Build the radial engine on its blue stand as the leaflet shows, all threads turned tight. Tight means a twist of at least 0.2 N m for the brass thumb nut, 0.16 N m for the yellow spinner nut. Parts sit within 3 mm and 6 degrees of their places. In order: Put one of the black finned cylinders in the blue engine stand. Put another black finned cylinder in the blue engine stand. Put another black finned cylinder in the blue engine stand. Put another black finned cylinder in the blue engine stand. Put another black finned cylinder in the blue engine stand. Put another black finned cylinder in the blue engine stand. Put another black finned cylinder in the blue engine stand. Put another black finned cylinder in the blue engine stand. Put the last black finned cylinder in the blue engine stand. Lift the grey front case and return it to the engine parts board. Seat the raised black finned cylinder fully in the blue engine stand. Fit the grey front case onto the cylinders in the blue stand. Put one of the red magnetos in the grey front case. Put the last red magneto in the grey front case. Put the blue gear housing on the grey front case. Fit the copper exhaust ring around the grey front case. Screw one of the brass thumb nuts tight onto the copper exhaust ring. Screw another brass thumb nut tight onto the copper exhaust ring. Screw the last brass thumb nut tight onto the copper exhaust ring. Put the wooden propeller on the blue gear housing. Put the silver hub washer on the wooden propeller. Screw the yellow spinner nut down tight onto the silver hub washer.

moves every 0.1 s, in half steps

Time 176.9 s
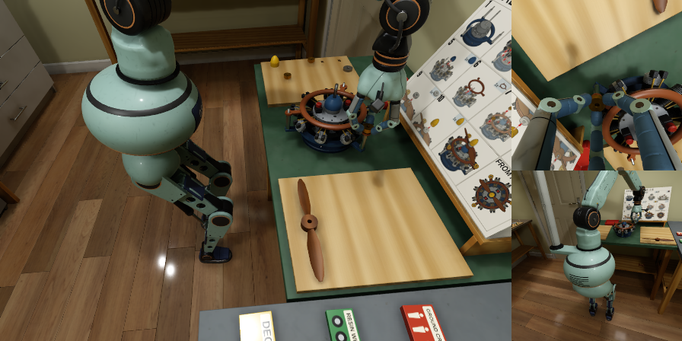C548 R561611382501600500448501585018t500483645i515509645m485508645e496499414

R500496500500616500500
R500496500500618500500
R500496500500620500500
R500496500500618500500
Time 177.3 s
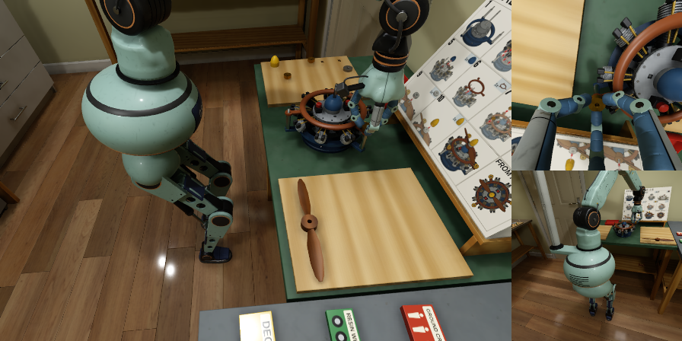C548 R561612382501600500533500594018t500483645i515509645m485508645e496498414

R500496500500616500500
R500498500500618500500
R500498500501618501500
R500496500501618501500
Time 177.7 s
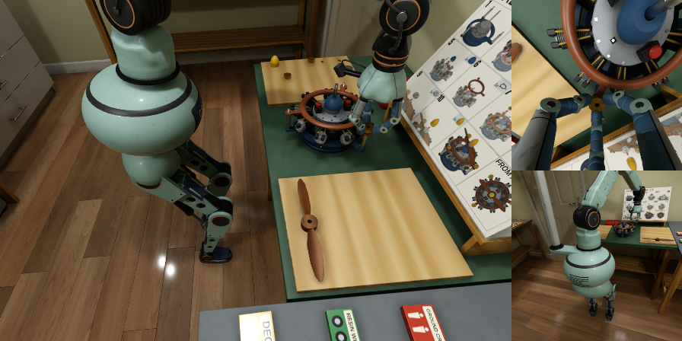C548 R561612382500600500594500534018t500483645i515509645m485508645e496499414

R500496500500618500500
R500498500500618500500
R500498500500616500500
R500496500500616500500
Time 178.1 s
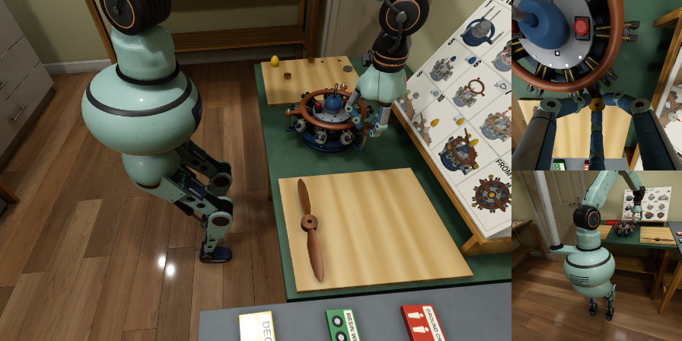C548 R561612382501600500591499459018t500483645i515509645m485508645e496499414

R501496501500618500500
R500498500501618501500
R500498500501616501500
R501498499500618500500i465477468m537481468
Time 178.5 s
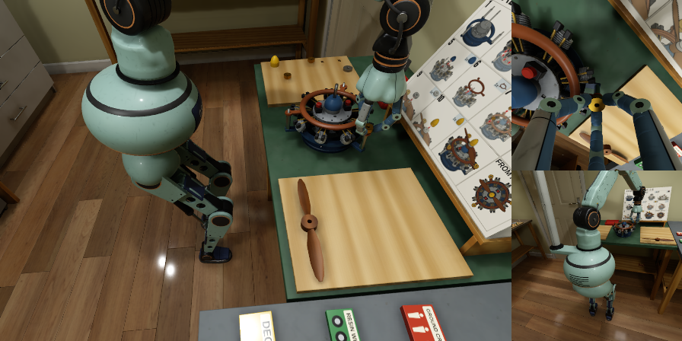C548 R561612382500600500515500401018t500483645i515509645m485508645e496499414

R500498500500618500500
R500496500500618500500
R501498499500618500500
R501498499500618500500
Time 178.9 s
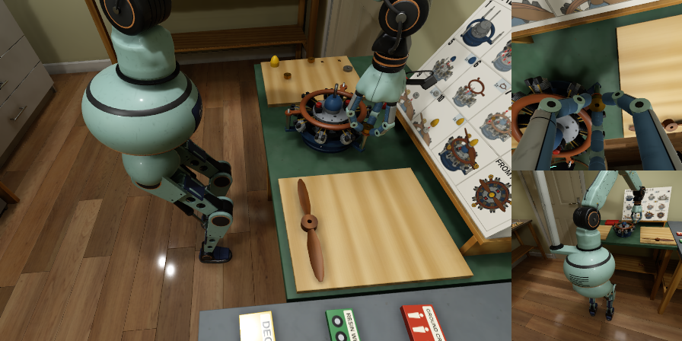C548 R561612383501600500433501426018t500483645i516508645m486509645e496499414

R501496499500618500500
R501498499500616500500
R501498499500618500500
R500496500500610500500t500522487i471483478m529483478
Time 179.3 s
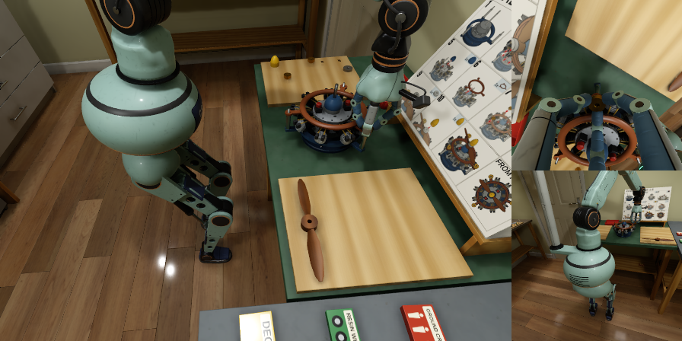C548 R561612383501600500400501504018t500483645i516508645m486509645e496499414

R500496500500570500500t500508496i489493494m511494494
R500494500500516500500t500499500i501500500m499500500
R499492499500454500500t500497500i502501500m498502500
R500492497500406500500t500495500i504501500m497503500
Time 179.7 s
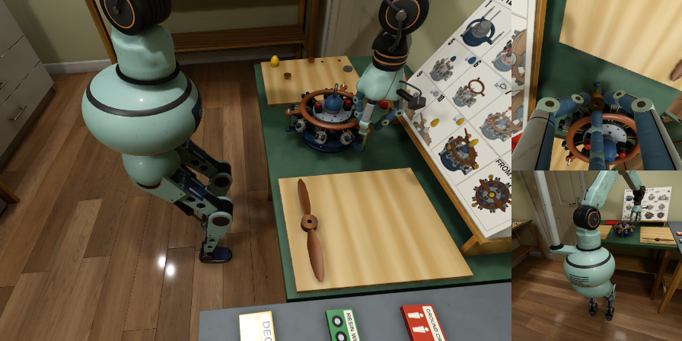C548 R561611382501600500400501499024t500480645i517510646m483510646e496498414

R500496500500386500500t500492501i506503500m493504500
R500500500500384500500i506504501m492504500
R500500500500384500500m495502500
R500500500500384500500
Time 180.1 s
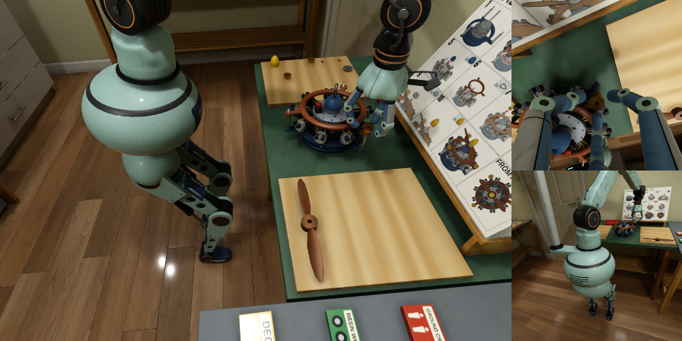C548 R561610382501600500429501430038t500473646i523513646m476514646e496498414

R500500500500382500500
R500500500500382500500
R500500500501382499500
R500500500501384499500
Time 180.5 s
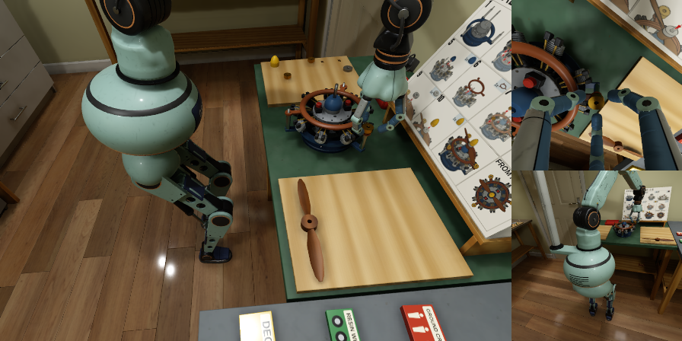C548 R561610382501600500510500400039t500473646i524514646m476514646e496498414

R500500500500382500500
R500500500500382500500
R500502500500382500500
R500500500500384500500
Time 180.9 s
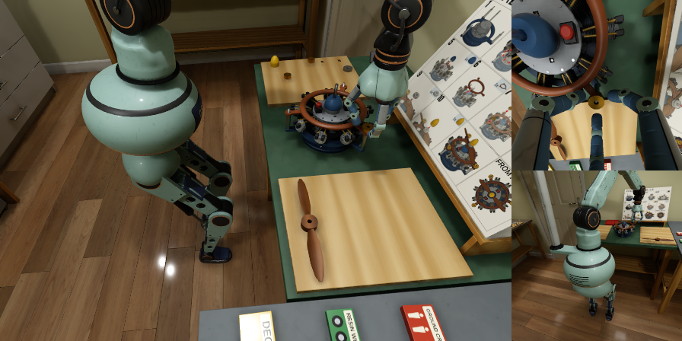C548 R561610382500600500589500454039t500473646i524514646m476514646e496498414

R499500501500382500500
R500500500501382499500
R500500500501382499500
R500500500499384499500
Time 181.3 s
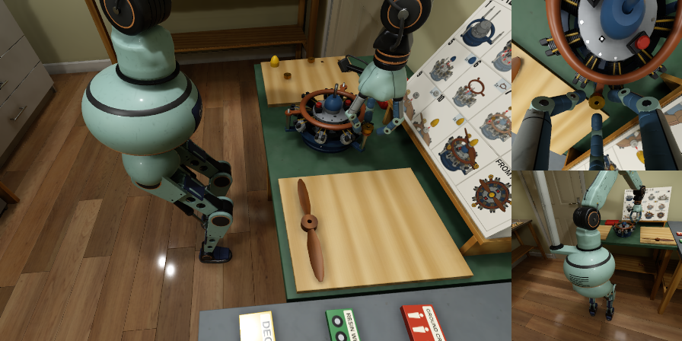C548 R561610382501600500592499539039t500473646i524514646m476514646e496498414

R500500500499384499500
R500500500500382500500
R500500500500382500500
R500500500500382500500
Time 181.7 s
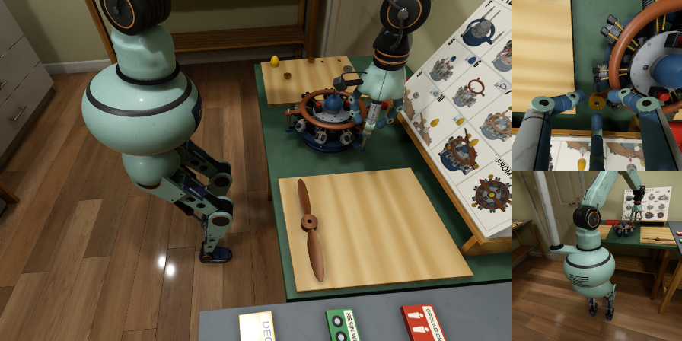C548 R561610382501600500528500596039t500473646i524514646m476514646e496498414

R500500500499382499500
R500502500499382499500t500505500i495497500m504497500
R500504500500382500500t500511500i490494500m509494500
R500504500500390500500t500511500i490494500m509494500
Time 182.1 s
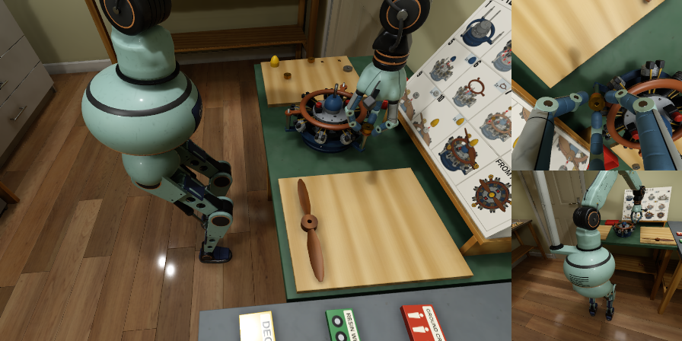C548 R561611382501600500443501582026t500480646i518510647m481511646e496498414

R500502500500432500500t500502500i498499499m502499500
R500500500500476500500t500509496i487493493m512494494
Rt500521487i473484480m527485481
Rt500532479i463478467m537479468
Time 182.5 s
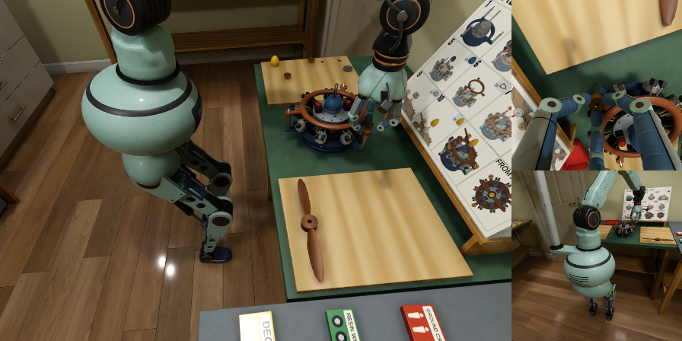C548 R561611382501600500428501569020t500482646i515509646m484509645e496499414

R500500500500508500500
R500498500500544500500t500529481i465478469
R500498500500582500500m535480470
R500498500500602500500i464480469
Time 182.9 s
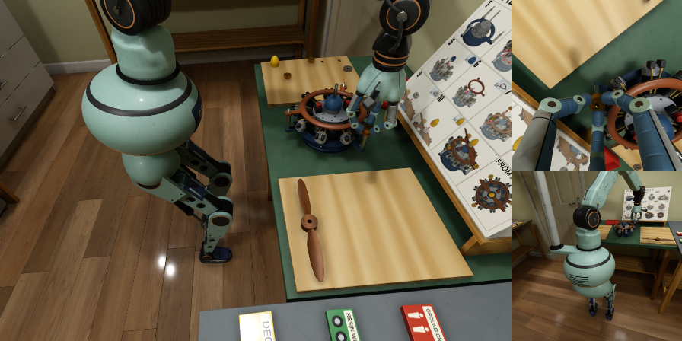C548 R561611382501600500462501593018t500483645i516507645m486510645e496499414

R500498500500604500500
R500498500500604500500i462482469m532478471
R500498500500604500500
R500498500500604500500
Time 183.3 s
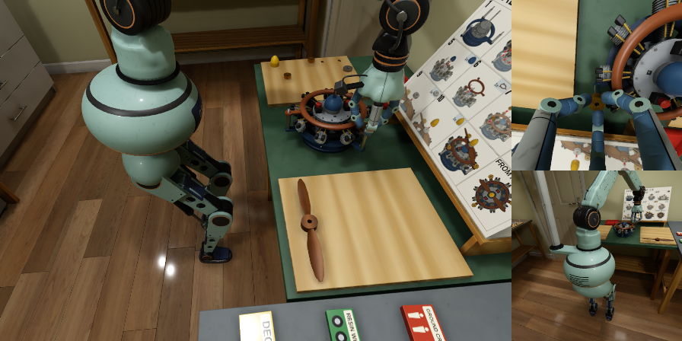C548 R561611382501600499539500592018t500483645i516507645m487510645e496499414

R500498500500604500500m531477471
R500498500500604500500
R500498500500604500500
R500500500500604500500
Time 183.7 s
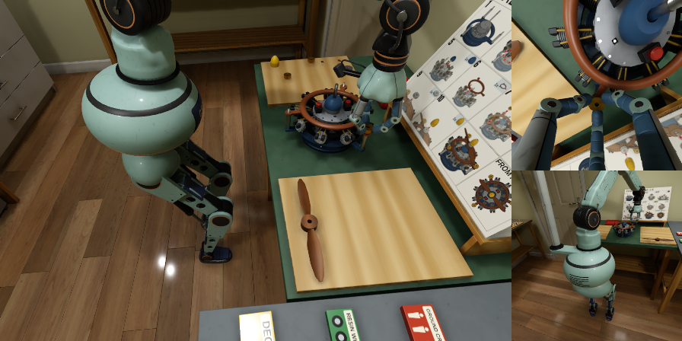C548 R561612382501600499593500538018t500483645i516507645m486509645e496499414

R500500500500600500500
R500498500500580500500
R500498500501558499500
R500498500501546499500
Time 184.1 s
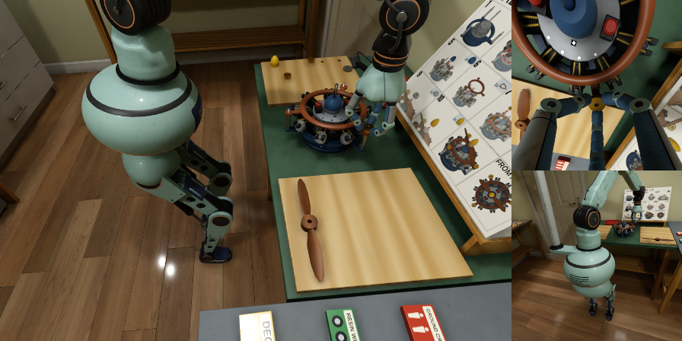C548 R561612382501600500599499488018t500483645i516507645m486509645e496499414

R500498500500544500500t500529480i462482468m532477471
R500498500500544500500
R500498500500546500500
R501498499500546500500
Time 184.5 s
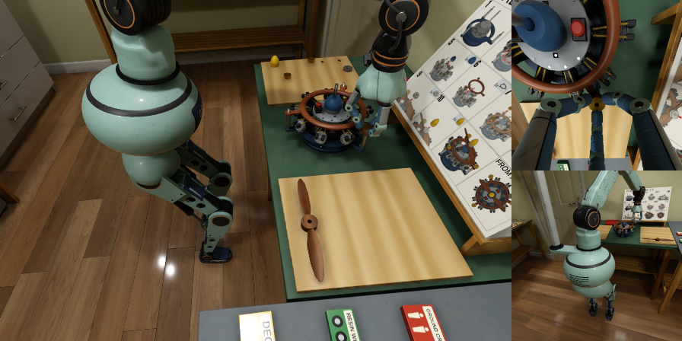C548 R561612382501600500587499451018t500483645i515508645m485509645e496499414

R501498499500544500500
R500498500500544500500
R500498500500544500500
R501498499500546500500
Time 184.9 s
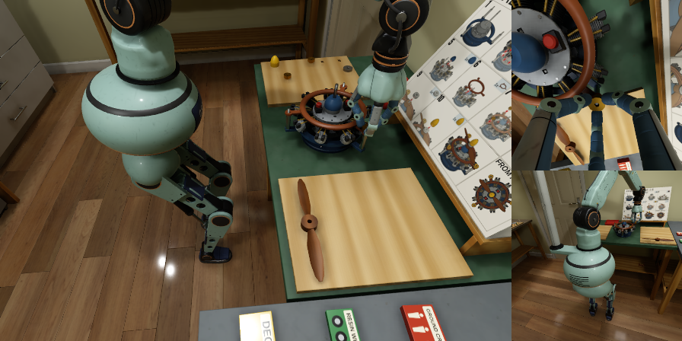C548 R561612382501600500567499425018t500483645i515508645m485509645e496499414

R501498499500546500500
R500498500500544500500
R500498500500544500500
R501498499500544500500t501529481i462483469m531476471
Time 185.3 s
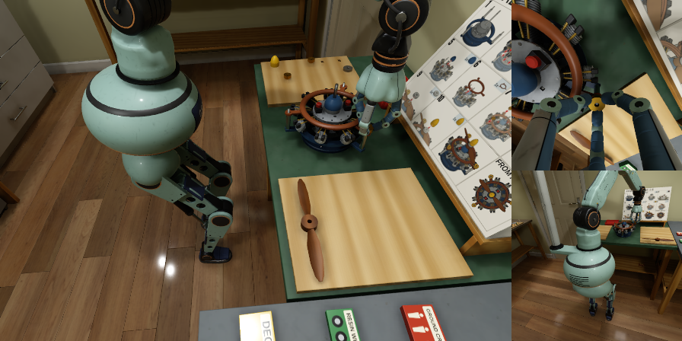C548 R561612382501600500538500408018t500483645i516507645m486509645e496499414

R501498499500546500500
R501498499500546500500
R501498499500544500500
R501498499500532500500
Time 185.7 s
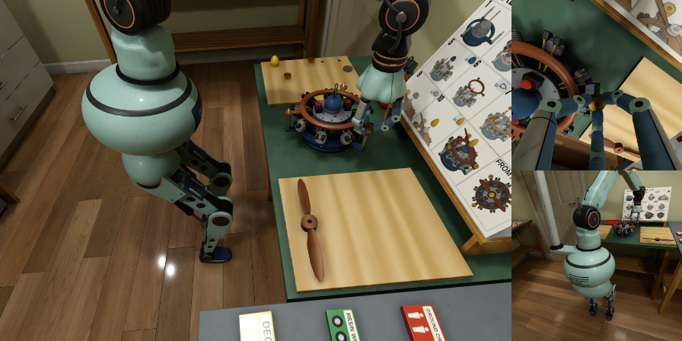C548 R561612382501600500507500400018t500483645i516506645m486510645e496499414

R501498499500522500500
R501498499500518500500t501529480i461485469m530474471
R501498499500516500500
R501498499500516500500
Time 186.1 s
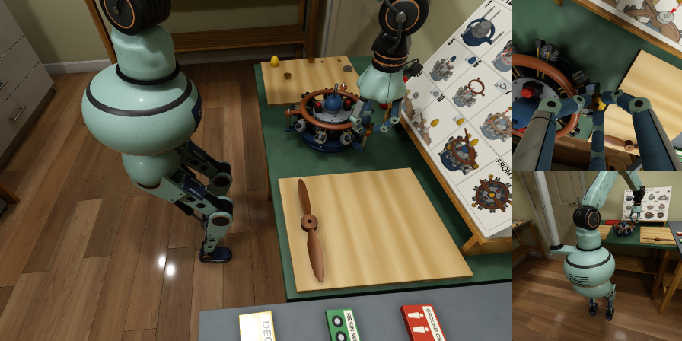C548 R560612382501600500494500400018t500483645i517506645m487510644e496499414

R501498499500516500500t501529480m528472471
R500500500500494500500t501529480i460487468
hold
hold
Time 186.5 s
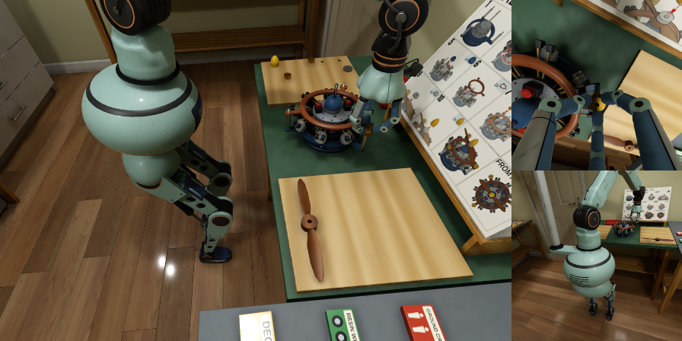C548 R561612383501600500496500400018t500483645i516507645m486510645e496499414

Rt501529481i460486469
hold
Rt501516491i478491487m518486488
Rt500500499i499500500m501500500
Rt500498500i501501500m498501500
Rt500496500i503503500m496501500
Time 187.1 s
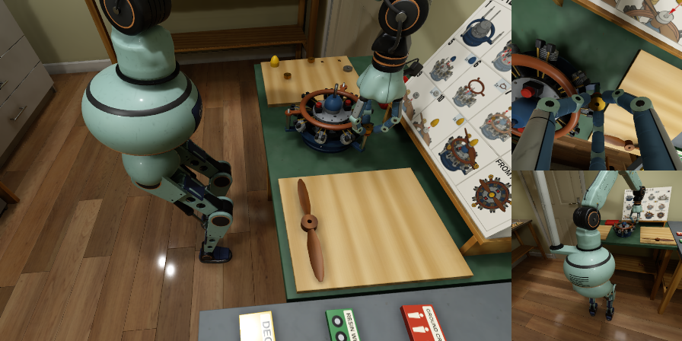C548 R560611382501600500495500400023t500481645i519507646m485512645e496498414

R500500500t500494500i505505500m493502500
Rt500492501i506506500m492502501
Rt500495501i504505501
Rt500497501
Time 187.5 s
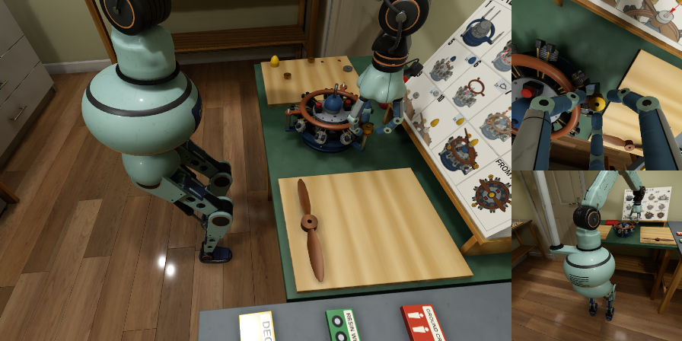C548 R560611382501600500495500400036t500474646i523512646m478513646e496499414

Rt500499501
Rm499500501
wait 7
R500490500
R500474503
R496450510500494500500
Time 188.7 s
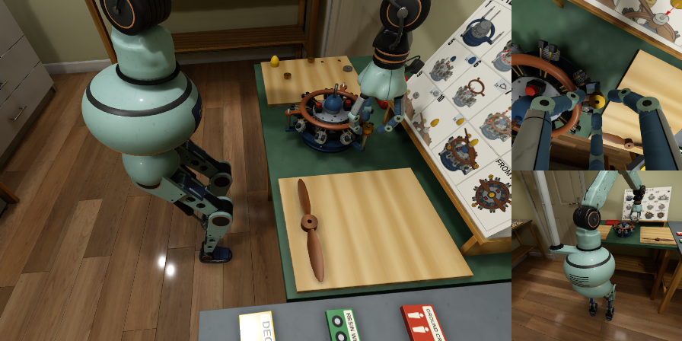C548 R560610383501600500495500400039t500473647i524514646m476514647e495497415

R491432522500484500500m501500500
R481426548500468500500
R468430574500452500500
R463448591500440500500
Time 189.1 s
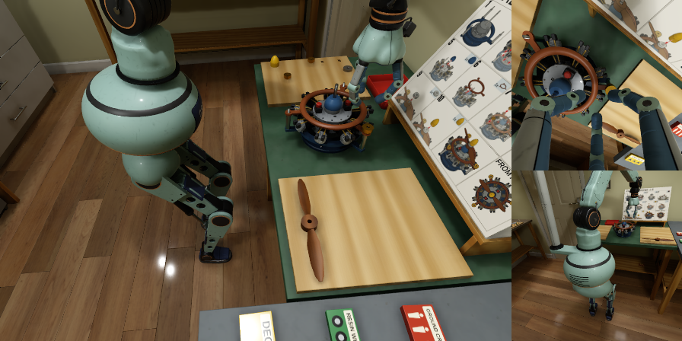C548 R558596390501600500513500401039t500473647i524514646m477514647e486487422

R460470597500434503500
R459488598500432503500
R459498601501432501500
R458500602501432501500
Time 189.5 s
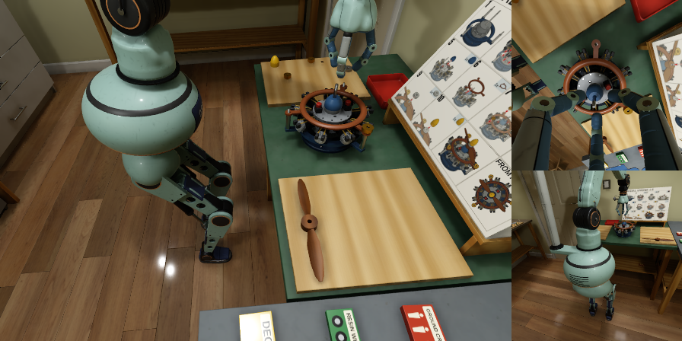C548 R548590414501600500564499423038t500473647i524514646m477514647e476479432

R458500600501432501500
R458502600501432501500
R459504601501432501500
R460512599501434501500
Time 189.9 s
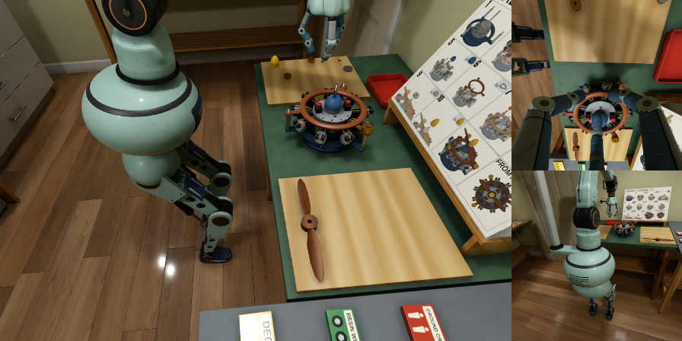C548 R539590436501600499594499465038t500473647i524514646m477514647e469474439

R459528598501434501500
R459548601501432501500
R459564601501432501500
R462574598501434501500
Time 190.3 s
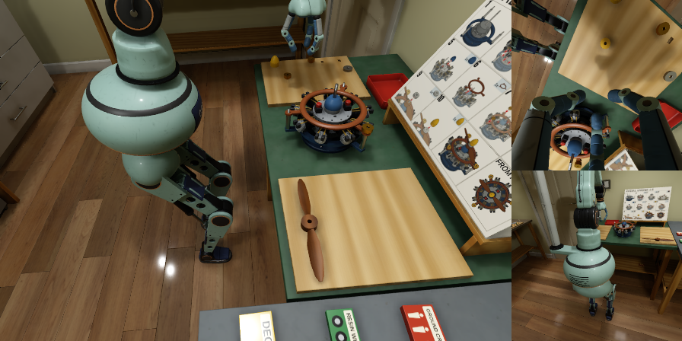C548 R530599458500600499599500515038t500473647i524514646m477514647e469475446

R463578594501436501500
R469576575503450500500
R477570552503464500500
R488552527503480500500
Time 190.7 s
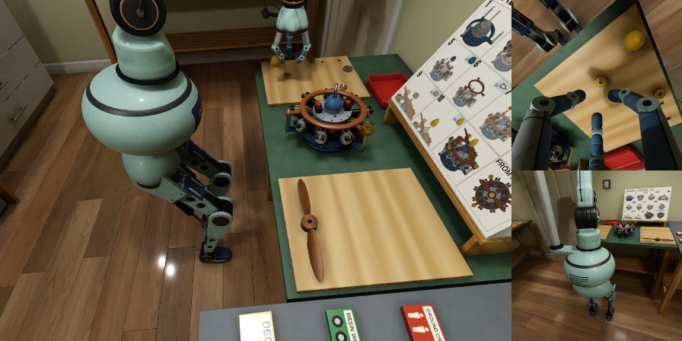C548 R523616475500600499586500551038t500473647i524514646m477514647e478481455

R496530510
R499514501
hold
R501502499500500500500
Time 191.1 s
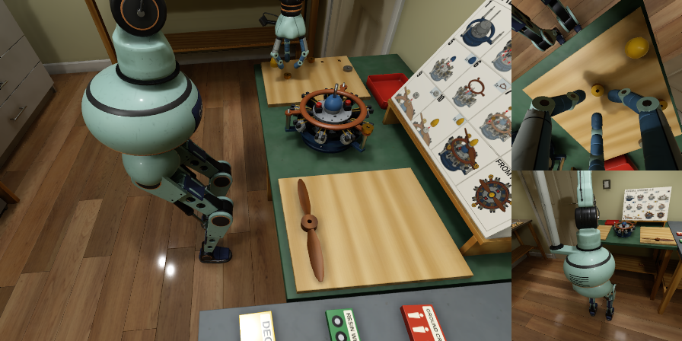C548 R523620476500600500584500554038t500473647i524514646m477514647e481483456

hold
R500500500
R499504501
R499512504
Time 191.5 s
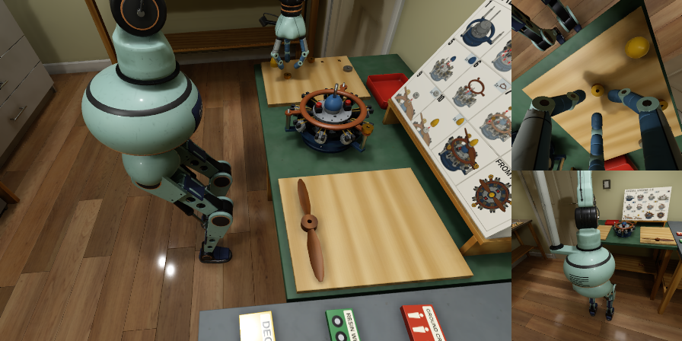C548 R523620476500600500584500554038t500473647i524514646m477514647e481483457

R499522504
R500532503
R500536500
R500536500t500506500i495497500m504497500
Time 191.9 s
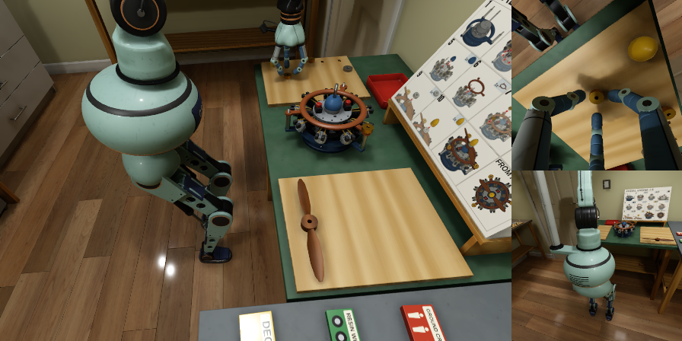C548 R523627477500600500584500554038t500473647i524514646m477514647e485487459

R500526500t500510500i491495500
R500514500t500505500i494497500m505497500
R500506500t500505500i496497500m505497500
R500502500t500500499i497498500m505497500
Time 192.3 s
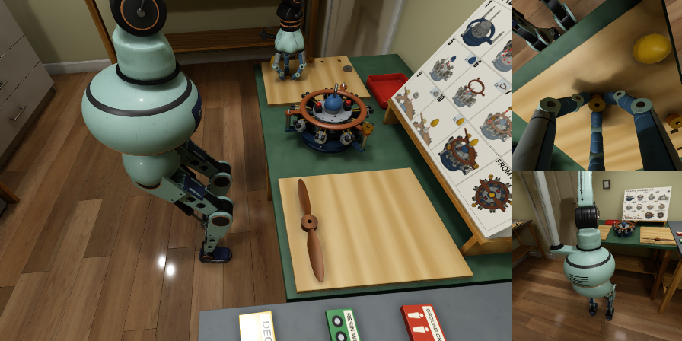C548 R523631477500600500584500554025t500480647i517510647m482511647e488490460

Rt500507497i492495496m507496496
Rt500511495i487492493m512493493
Rt500515493i481490489m517490489
Rt500515493i482490489
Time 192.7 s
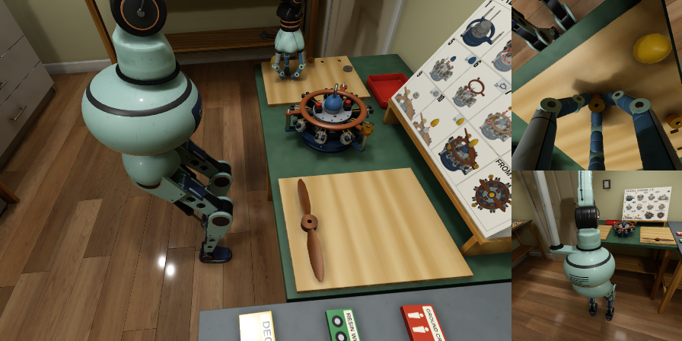C548 R523631477500600500584500554020t500482646i516509646m484509646e488490460

R500498500i481489489m517490490
R500486497500498500500t500515493
R498470490500492500500i481489488m518490489
R496446466500476500500t500516492i481488488
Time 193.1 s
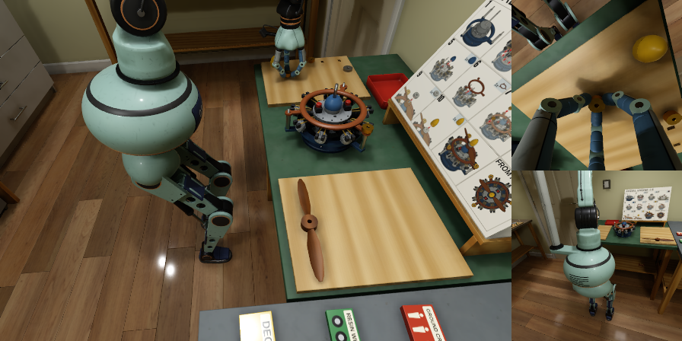C548 R523628476500600500583500556019t500483646i515509646m484509645e486487458

R496426439500456500500i480488487m519489488
R495416411500438500500t500517491i479487486m520488487
R492418393499424501500t500519490i476486484m522487485
R491438386499416501500
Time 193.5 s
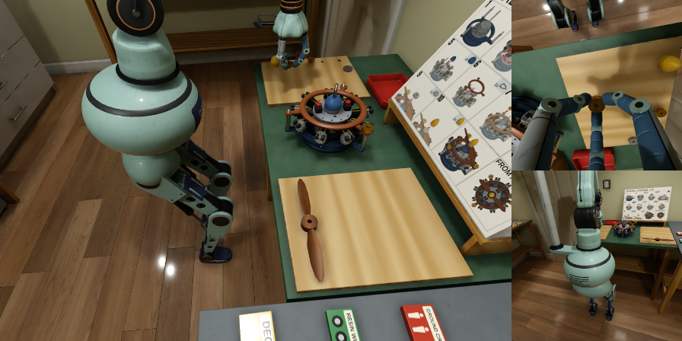C548 R521610458501600500551499586019t500483646i515509646m485509645e472476447

R491462386499414501500
R492482384499416501500m522487486
R493494383500416500500
R493500383500414500500
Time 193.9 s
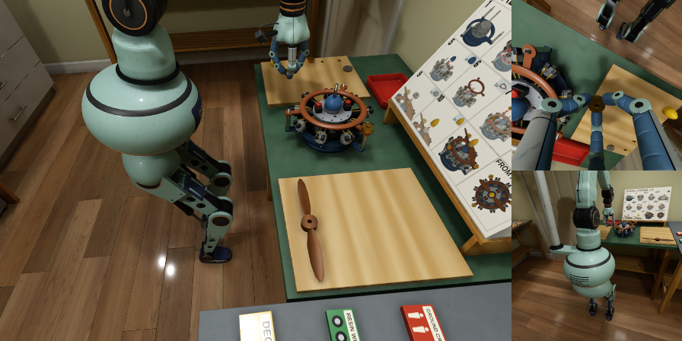C548 R519605433500600501490499600019t500483646i515509646m485509645e466473438

R494502386497416500500
R492502390497420500500
R493504401497428500500
R495512428499448499500
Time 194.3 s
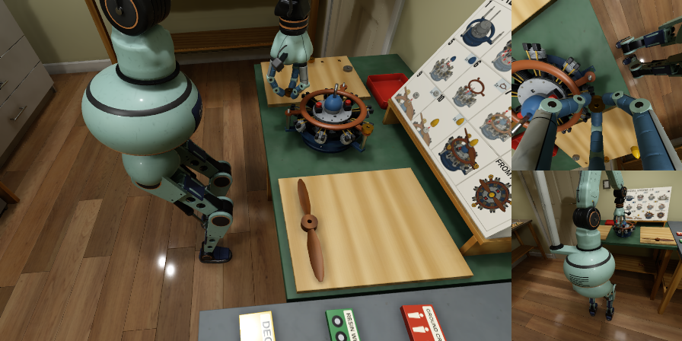C548 R518605409500600501436500577019t500483646i515509646m485509645e467474431

R498520458499470499500
R501516482497486500500
hold
hold
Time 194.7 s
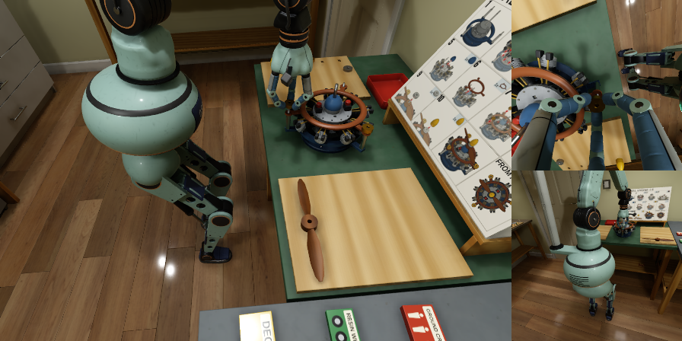C548 R517608404500600500426500567019t500483646i515509646m485509645e470476428

hold
R500504500
R501506499
R501510499
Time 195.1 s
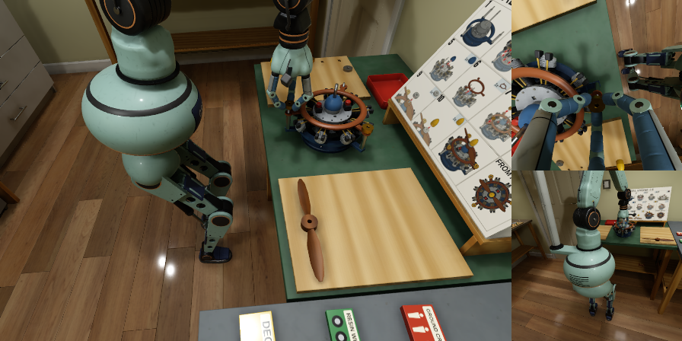C548 R517609404500600500426500567019t500483646i515509646m485509645e471476428

R501512499
R500510500
R500510500
hold
